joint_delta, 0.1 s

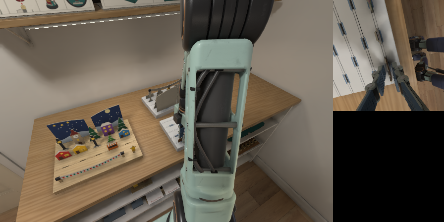R joints 22 18 -7 127 4 35 -122, 354 -174 54, -1 0 -100, -100 -1 1, 18. Torso joints 344. Base. Head -27 43. Camera -6 97 636, 66 -33 -68, -45 -89 0

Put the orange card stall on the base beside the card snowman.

R499493499499498508502500 E501500
